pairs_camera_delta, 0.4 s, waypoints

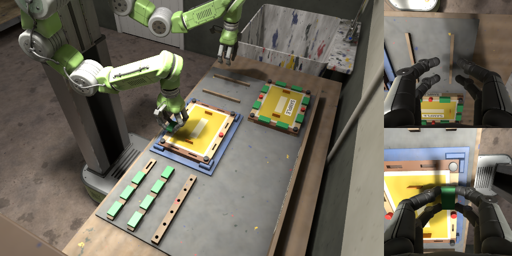R -72 -10 1011, -1 70 72, -89 -33 31, 20, tips 18 -17 146, 18 19 146, -18 18 145, -18 -18 145. L 158 -306 1238, 0 69 73, 45 -65 61, 30, tips 18 23 146, 18 -23 146, -18 -23 147, -18 23 147. Base. Camera 813, 0 -69 -72

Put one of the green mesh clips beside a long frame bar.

R: position x=+36 y=-63 z=+61 rotation rx=+0.5 ry=+0.2 rz=-0.2 grip=-15 thumb thumb_x=+0 thumb_y=+20 thumb_z=-9 index index_x=+0 index_y=-30 index_z=-15 middle middle_x=+0 middle_y=-28 middle_z=-13 ring ring_x=+0 ring_y=+29 ring_z=-14 | L: position x=+0 y=+0 z=+0 rotation rx=-0.1 ry=+0.0 rz=+0.0 grip=+1 thumb thumb_x=+0 thumb_y=+1 thumb_z=+0 index index_x=+0 index_y=-1 index_z=+0 middle middle_x=+0 middle_y=+0 middle_z=+0 ring ring_x=+0 ring_y=+0 ring_z=+0 | base forward=+0 left=+0 turn_left=+0.0
